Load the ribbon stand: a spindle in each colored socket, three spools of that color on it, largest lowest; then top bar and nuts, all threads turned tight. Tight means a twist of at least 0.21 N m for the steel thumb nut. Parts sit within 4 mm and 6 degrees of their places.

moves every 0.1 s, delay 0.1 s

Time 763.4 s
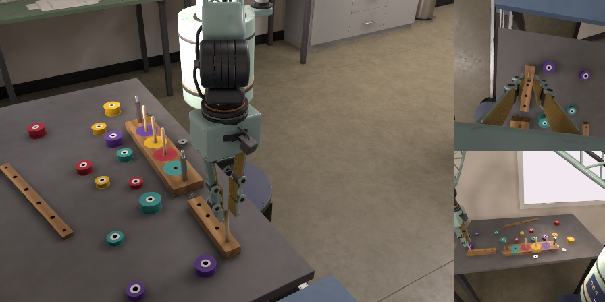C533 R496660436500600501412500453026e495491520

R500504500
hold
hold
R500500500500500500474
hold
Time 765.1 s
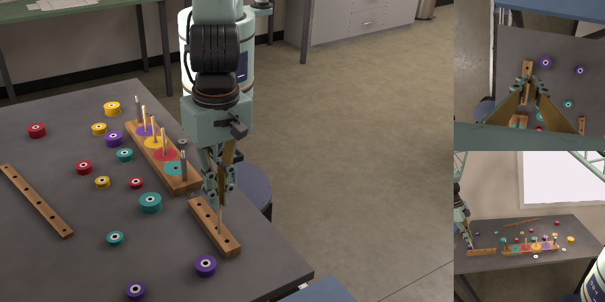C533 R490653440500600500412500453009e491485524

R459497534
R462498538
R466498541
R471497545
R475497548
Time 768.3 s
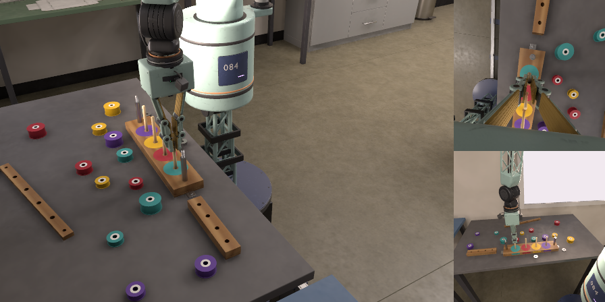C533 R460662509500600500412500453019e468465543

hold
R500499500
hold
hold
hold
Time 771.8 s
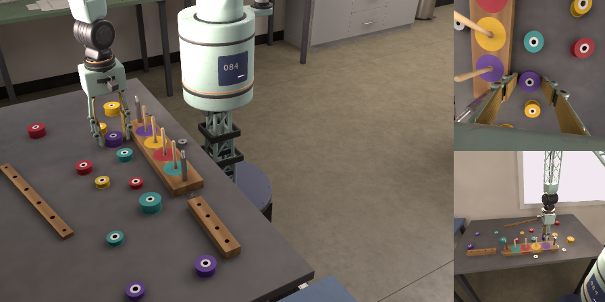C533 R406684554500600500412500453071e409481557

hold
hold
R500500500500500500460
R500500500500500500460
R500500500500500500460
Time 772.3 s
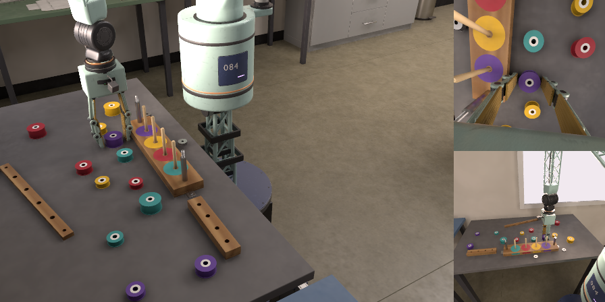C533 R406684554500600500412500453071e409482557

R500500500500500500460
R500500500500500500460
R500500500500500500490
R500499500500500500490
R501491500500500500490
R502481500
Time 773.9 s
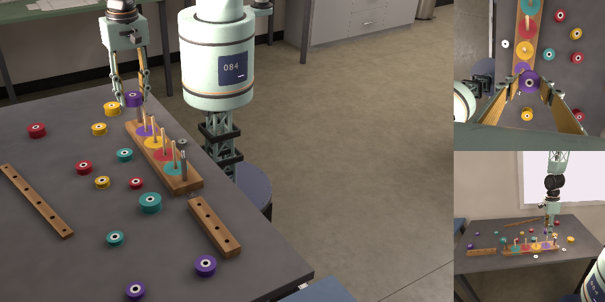C533 R427650560499600499412498453056e437449574

R508506503
hold
R500500500
hold
hold
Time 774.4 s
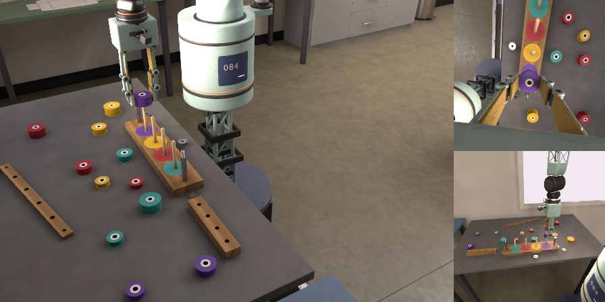C533 R432652562500600500412500453056e438450572

hold
R500505500
R500510500
R500515500
R500519500
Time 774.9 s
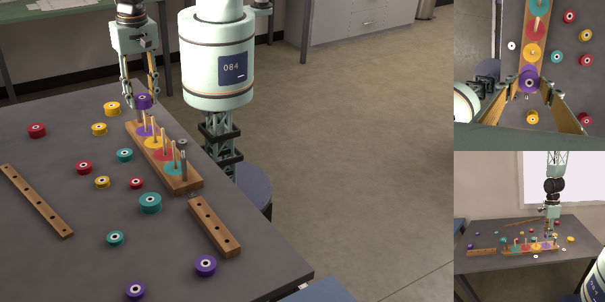C533 R432655562500600500412500453056e437452570

R500529500
R500537500
R500538500
R500533500
R500523500
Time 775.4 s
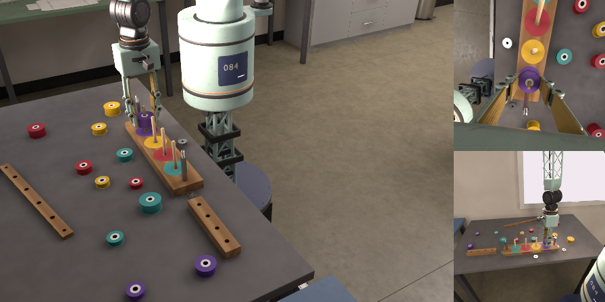C533 R432672562500600501412501453056e428468556

R500513500
R501505501
hold
hold
hold
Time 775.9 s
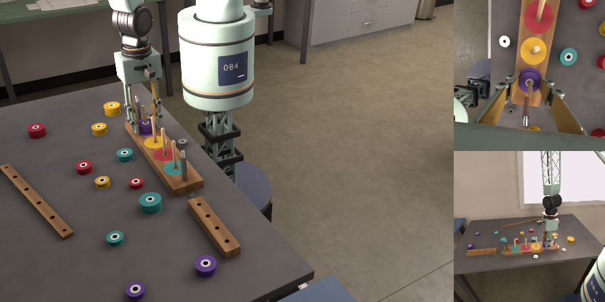C533 R432677562500600500412500453056e425475550

hold
R500501500500500500515
hold
hold
hold
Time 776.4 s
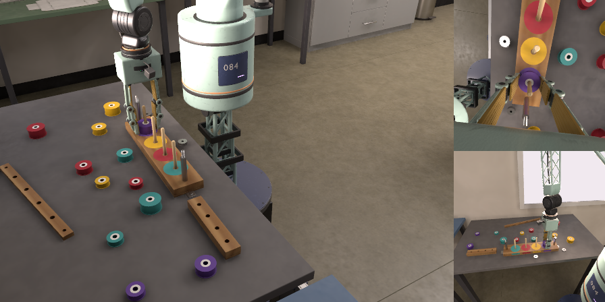C533 R432677562500600500412500453062e425475550

hold
hold
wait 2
R500488500500500500492
R500475500
R500460500
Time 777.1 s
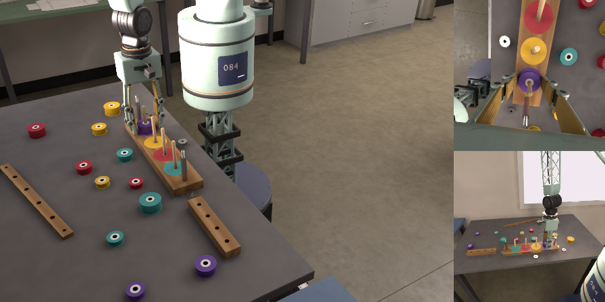C533 R432674562500600500412500453066e428470554

R500453498
R503455491501501500500
R508463481501503500500
R513478465501504499500
R517491453501505499500
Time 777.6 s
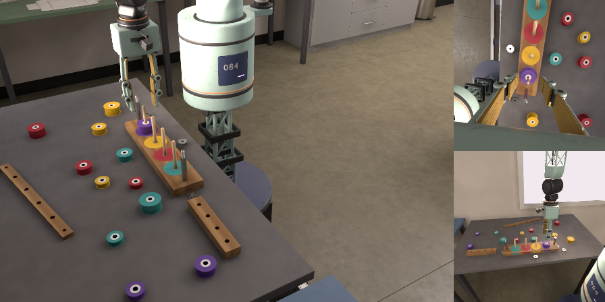C533 R434654558500600499411499455063e440452568

R520498446501506500500
R521499445500507500500
R521498447499507500500
R520499446498506499500
R521499446498506499500
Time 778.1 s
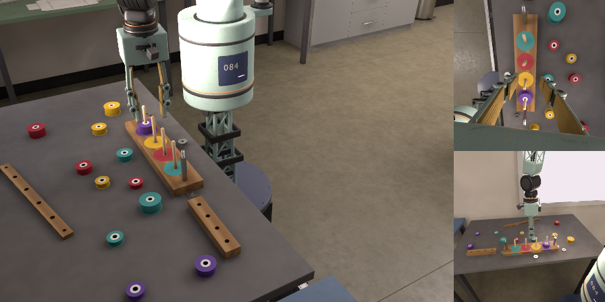C533 R443650531499600502406499466063e456452560

R521499446498506499500
R521499446498506499500
R521500447498507499500
R521501447497507499500
R520502446497506499500
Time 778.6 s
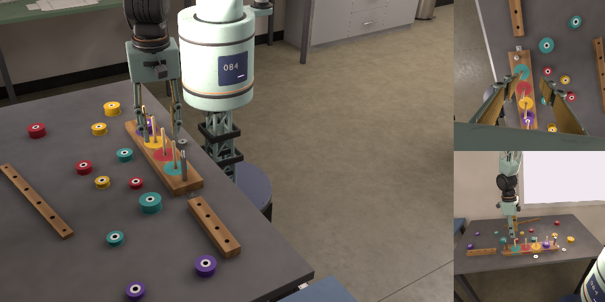C533 R454650502499600502403500478063e467458549

R520506447498506499500
R520511447498506499500
R520516448497506499500
R519518449497506499500
R519520449497506499500
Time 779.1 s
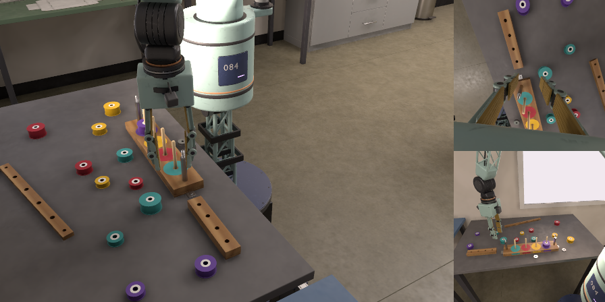C533 R465654474499600502401500489063e475471536

R519520449497506500500
R519520450497506500500
R519519449497506500500
R519520449497506499500
R519520449497506499500
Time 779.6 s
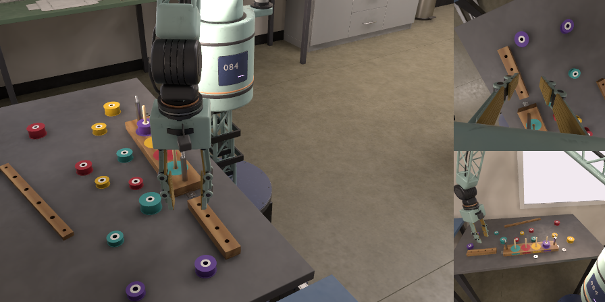C533 R475663446499600502400499501063e482490521

R518520451497506500500
R517521454497505500500
R512520466497504500500
R506518480
R503512491496501499500
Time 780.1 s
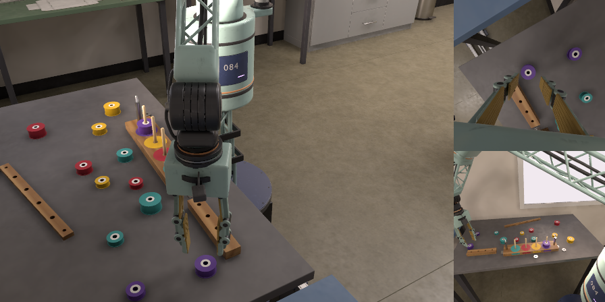C533 R484673422499600503401499511063e488512509

hold
hold
hold
R500509500
R500516500
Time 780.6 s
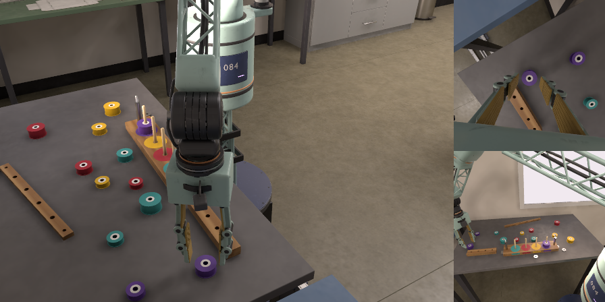C533 R485676420500600500401500512063e488514509

R500520500
R500516500
R500509500
R500504500
hold
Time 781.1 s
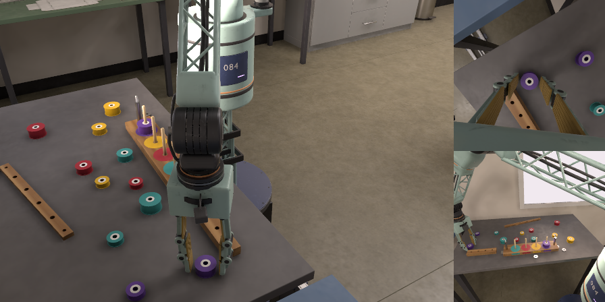C533 R485684420500600500401500512063e488519507

hold
R500500500500500500460
R500500500500500500460
R500500500500500500460
hold
R500500500500500500460
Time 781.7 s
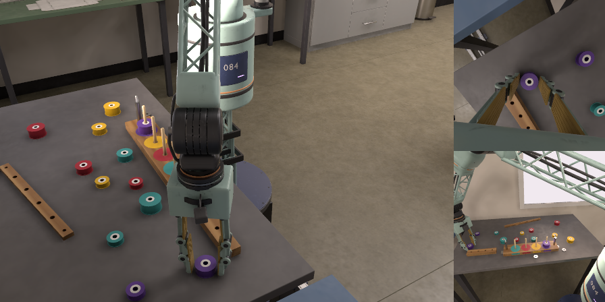C533 R485684420500600500401500512051e488519507

R500500500500500500490
R500498500500500500490
R500489501500500500490
R499479504
R494471517
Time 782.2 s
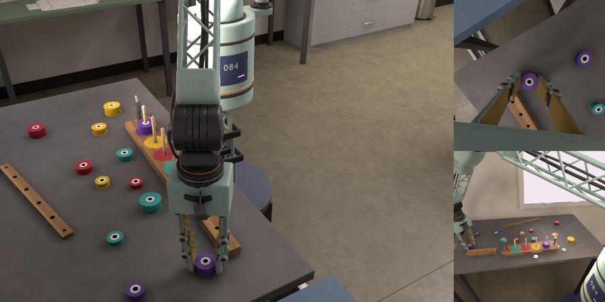C533 R485681420500600499401500512047e488518507

R488470531
R484473542
R482478546
R481482548
R482482548
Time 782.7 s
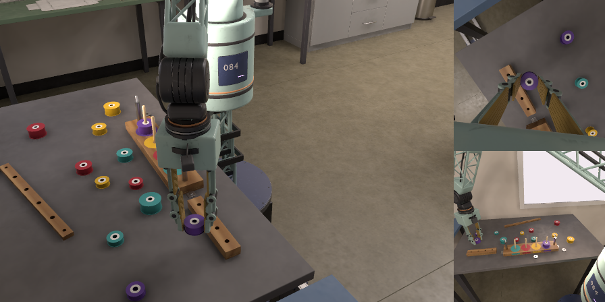C533 R477668440500600497401501512047e484496518

R482481548
R481481548
R481481548
R481481548
R482482548
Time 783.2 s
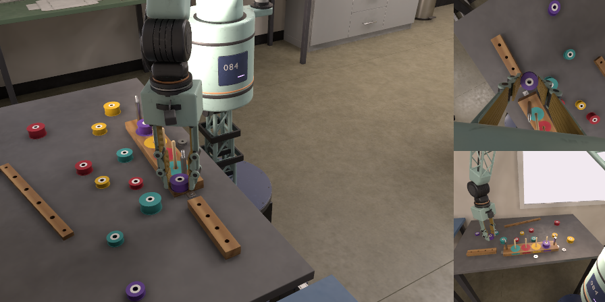C533 R468657466500600497401501512047e477476531

R482484549
R481487550
R480490550
R480494550
R481498551
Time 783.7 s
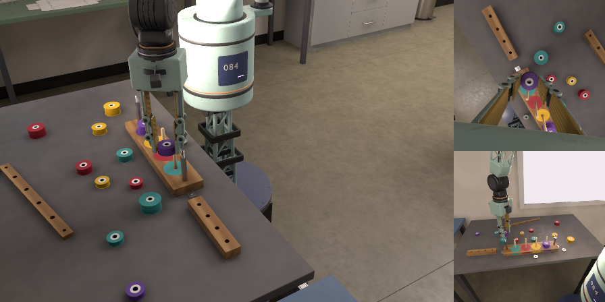C533 R458650493500600497401501512047e470461546

R481500552
R480500552
R480499551
R480500551
R481500551
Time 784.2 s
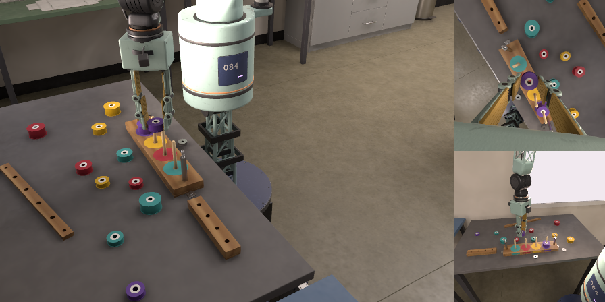C533 R447649521501600498401501512047e460453557

R481500551
R480500551
R480500551
R481501550
R484503546
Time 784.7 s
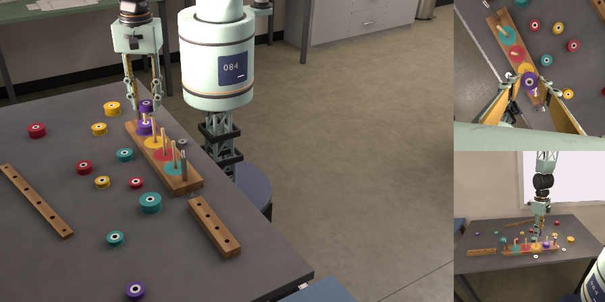C533 R437649549500600498401501512047e448449568

R488507534
R493510521
R497509509
hold
hold
